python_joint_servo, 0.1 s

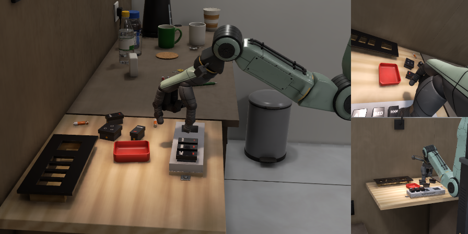R joints -9 3 116 -16 -85 33, 580 48 89, 4 10 -99, 91 -42 0, 43, tips 20 13 149, 19 99 150, 8 52 89, -13 49 79. Torso joints 630. Base. Camera 393 1212 625, 14 -90 -40, -99 -16 2
arm.servo_j([-0.160, 0.053, 2.031, -0.272, -1.485, 0.572])
arm.gripper.move(0.043)
arm.move_thumb(0.020, 0.013, 0.149)
arm.move_index(0.019, 0.099, 0.150)
arm.move_middle(0.008, 0.052, 0.089)
arm.move_ring(-0.013, 0.049, 0.079)
torso.move(0.630)
base.move(0.000, 0.000, 0.000)

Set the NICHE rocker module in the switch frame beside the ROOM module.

arm.servo_j([-0.192, 0.115, 1.947, -0.420, -1.535, 0.879])
arm.gripper.move(0.044)
